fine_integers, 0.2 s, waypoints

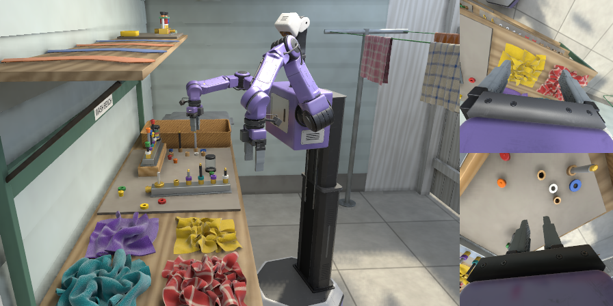R 440 -392 190, 0 1 -100, -66 -75 -1, 28. L 405 426 291, 0 0 -100, 0 100 0, 94. Base. Camera 823 1552 749, -27 -90 -33, -96 28 0
43991,-39224,19023,-29302,10996,32,2789,40462,42557,29096,16,31414,-4,9400,0,0,0

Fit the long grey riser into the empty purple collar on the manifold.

42918,-45494,18456,-29395,11052,65,2789,40472,42564,29088,16,31413,13,9400,-1,0,2
